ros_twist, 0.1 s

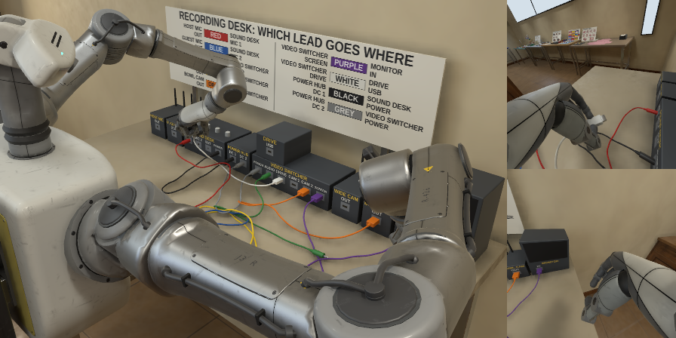R 500 -444 1091, 27 33 -91, 76 -64 0, 10, tips 17 32 122, 18 69 124, 7 47 80, -11 43 71. L 666 338 1011, 27 32 -91, 76 -66 0, 3, tips 17 -37 122, 19 -64 123, 7 -49 68, -11 -46 60. Base. Camera -237 -737 1609, 65 60 -45, 68 -73 0

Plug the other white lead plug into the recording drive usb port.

right_twist: {linear: {x: 0.000, y: 0.000, z: 0.000}, angular: {x: 0.00, y: 0.00, z: 0.00}}
right_gripper: {position: 0.010}
right_thumb: {thumb_x: 0.000, thumb_y: 0.000, thumb_z: 0.000}
right_index: {index_x: 0.000, index_y: 0.000, index_z: 0.000}
right_middle: {middle_x: 0.000, middle_y: 0.000, middle_z: 0.000}
right_ring: {ring_x: 0.000, ring_y: 0.000, ring_z: 0.000}
left_twist: {linear: {x: 0.016, y: -0.221, z: 0.003}, angular: {x: -0.05, y: 0.01, z: -1.01}}
left_gripper: {position: 0.000}
left_thumb: {thumb_x: 0.000, thumb_y: -0.015, thumb_z: -0.009}
left_index: {index_x: 0.003, index_y: 0.010, index_z: -0.010}
left_middle: {middle_x: 0.000, middle_y: 0.000, middle_z: 0.000}
left_ring: {ring_x: 0.000, ring_y: 0.000, ring_z: 0.000}
cmd_vel: {linear: {x: 0.000, y: 0.000}, angular: {z: 0.00}}
